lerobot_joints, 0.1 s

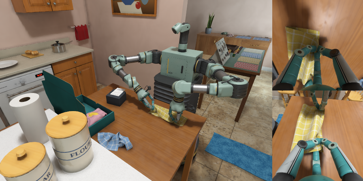R joints 90 44 -109 121 -86 23 -96, 420 -4 48, 4 82 -57, 89 -29 -34, 0, tips 0 2 143, 0 10 148, -10 -1 148. L joints 97 41 -101 117 -118 99 84, 436 176 36, 0 0 -100, 78 63 0, 2, tips 0 6 147, 7 -7 147, -9 -7 147. Torso joints 252. Base. Camera 1215 463 710, -69 -53 -50, -61 80 -1
{"right_j1.pos": 90.1, "right_j2.pos": 44.3, "right_j3.pos": -108.9, "right_j4.pos": 121.1, "right_j5.pos": -85.5, "right_j6.pos": 23.5, "right_j7.pos": -95.5, "right_grip.pos": 0, "right_thumb_x.pos": 0.0, "right_thumb_y.pos": 2.4, "right_thumb_z.pos": 143.1, "right_index_x.pos": 0.0, "right_index_y.pos": 10.3, "right_index_z.pos": 148.4, "right_middle_x.pos": -9.8, "right_middle_y.pos": -1.4, "right_middle_z.pos": 147.7, "left_j1.pos": 97.4, "left_j2.pos": 41.2, "left_j3.pos": -100.6, "left_j4.pos": 117.3, "left_j5.pos": -118.4, "left_j6.pos": 99.2, "left_j7.pos": 83.9, "left_grip.pos": 1, "left_thumb_x.pos": 0.0, "left_thumb_y.pos": 5.8, "left_thumb_z.pos": 147.1, "left_index_x.pos": 7.4, "left_index_y.pos": -6.9, "left_index_z.pos": 146.9, "left_middle_x.pos": -8.7, "left_middle_y.pos": -6.8, "left_middle_z.pos": 147.1, "t1.pos": 252.4, "forward.pos": 0.0, "left.pos": 0.0, "turn_left.pos": 0.0}

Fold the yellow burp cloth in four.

{"right_j1.pos": 90.8, "right_j2.pos": 44.5, "right_j3.pos": -107.4, "right_j4.pos": 121.7, "right_j5.pos": -83.2, "right_j6.pos": 25.5, "right_j7.pos": -98.4, "right_grip.pos": 36, "right_thumb_x.pos": 0.0, "right_thumb_y.pos": 25.4, "right_thumb_z.pos": 125.0, "right_index_x.pos": -34.3, "right_index_y.pos": -20.0, "right_index_z.pos": 108.0, "right_middle_x.pos": 30.6, "right_middle_y.pos": -17.6, "right_middle_z.pos": 109.9, "left_j1.pos": 99.8, "left_j2.pos": 41.8, "left_j3.pos": -100.8, "left_j4.pos": 118.9, "left_j5.pos": -116.5, "left_j6.pos": 99.8, "left_j7.pos": 86.3, "left_grip.pos": 31, "left_thumb_x.pos": 0.0, "left_thumb_y.pos": -25.7, "left_thumb_z.pos": 123.7, "left_index_x.pos": -27.9, "left_index_y.pos": 16.0, "left_index_z.pos": 111.7, "left_middle_x.pos": 28.3, "left_middle_y.pos": 16.0, "left_middle_z.pos": 111.6, "t1.pos": 253.3, "forward.pos": 0.1, "left.pos": 0.0, "turn_left.pos": 0.0}
